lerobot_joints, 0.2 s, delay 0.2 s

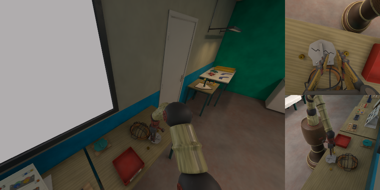R joints 8 21 30 89 0 41 -52, 603 -79 933, -1 0 -100, -70 72 1, 30. Torso joints 255. Base. Camera 67 168 1770, 83 -21 -51, -24 -97 0
{"j1.pos": 7.9, "j2.pos": 20.7, "j3.pos": 30.3, "j4.pos": 89.0, "j5.pos": 0.1, "j6.pos": 40.5, "j7.pos": -52.0, "grip.pos": 23, "t1.pos": 254.8, "forward.pos": 0.0, "left.pos": 0.0, "turn_left.pos": 0.0}

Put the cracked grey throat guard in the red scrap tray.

{"j1.pos": 11.5, "j2.pos": 24.1, "j3.pos": 29.1, "j4.pos": 85.0, "j5.pos": 0.0, "j6.pos": 42.0, "j7.pos": -56.6, "grip.pos": 23, "t1.pos": 254.9, "forward.pos": 0.1, "left.pos": 0.0, "turn_left.pos": 0.0}
